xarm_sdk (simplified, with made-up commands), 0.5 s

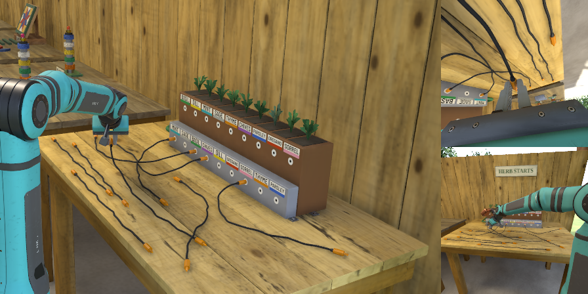R 431 587 946, 18 62 -76, -96 28 0, 12. Base. Camera -49 -1141 1547, 43 84 -32, 90 -44 5
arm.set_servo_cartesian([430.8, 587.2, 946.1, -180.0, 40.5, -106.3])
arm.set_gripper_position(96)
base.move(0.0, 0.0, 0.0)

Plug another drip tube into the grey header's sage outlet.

arm.set_servo_cartesian([436.4, 692.6, 989.2, -180.0, 41.0, -125.9])
arm.set_gripper_position(0)
base.move(-0.1, -0.1, 0.0)
